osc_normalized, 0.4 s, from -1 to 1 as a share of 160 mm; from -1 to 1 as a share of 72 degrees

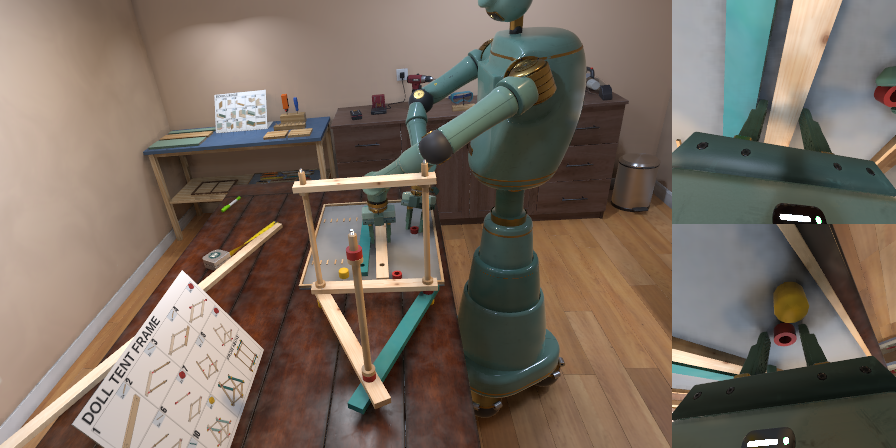R 354 138 24, 19 33 -93, -86 51 0, 41. L 473 202 22, 0 0 -100, -100 -4 0, 45. Base. Camera 394 1532 825, 15 -87 -48, -99 -10 -12

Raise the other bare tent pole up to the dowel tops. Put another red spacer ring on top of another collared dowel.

[0.002, 0.000, 0.003, 0.000, 0.000, 0.000, 0.99, 0.002, 0.000, 0.003, 0.000, 0.000, 0.000, 0.91, 0.000, 0.000, 0.000]
